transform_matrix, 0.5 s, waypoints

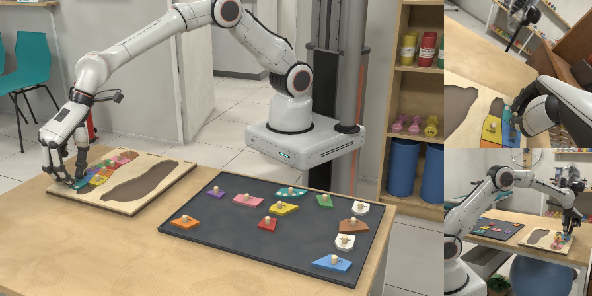R 828 -44 41, -2 0 -100, 98 20 -2, 13, tips 21 49 177, 34 83 178, 9 84 178, -14 58 90, -30 56 82. Camera 1140 1083 588, -53 -74 -40, -80 60 -4
matrix: -0.205 0.979 -0.019 0.828 0.979 0.205 0.000 -0.044 0.003 -0.018 -1.000 0.041; gripper: 0.013; thumb: 0.021 0.049 0.177; index: 0.034 0.083 0.178; middle: 0.009 0.084 0.178; ring: -0.014 0.058 0.090; little: -0.030 0.056 0.082

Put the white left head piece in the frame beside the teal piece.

matrix: -0.213 0.977 -0.016 0.810 0.977 0.213 0.000 -0.018 0.003 -0.016 -1.000 0.071; gripper: 0.016; thumb: 0.021 0.047 0.177; index: 0.034 0.085 0.178; middle: 0.009 0.083 0.178; ring: -0.014 0.057 0.093; little: -0.030 0.055 0.085
